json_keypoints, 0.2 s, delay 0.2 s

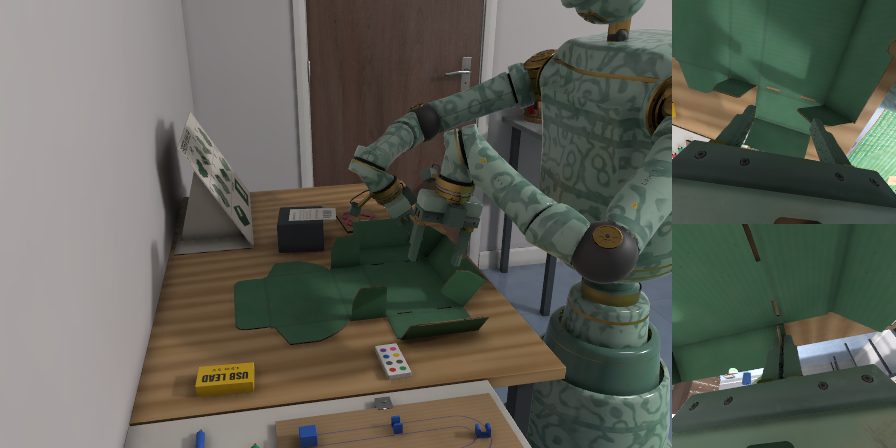R 438 -111 61, -52 2 -86, -2 -100 -1, 2. L 479 117 121, 23 -1 -97, -97 3 -23, 76. Base. Camera 844 1051 595, -17 -91 -38, -98 20 -3
{"right": {"points": [499.5, -113.0, 164.1, 437.8, -99.4, 61.5, 437.3, -121.8, 61.3]}, "left": {"points": [452.4, 117.8, 237.8, 432.7, 118.1, 110.1, 526.3, 115.2, 131.8]}, "base": [0.0, 0.0, 0.000]}

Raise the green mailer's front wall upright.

{"right": {"points": [522.5, -113.6, 141.8, 461.3, -99.5, 38.8, 460.6, -123.0, 38.7]}, "left": {"points": [452.5, 117.8, 237.7, 432.8, 117.9, 109.9, 526.4, 115.1, 131.6]}, "base": [0.1, 0.1, 0.000]}
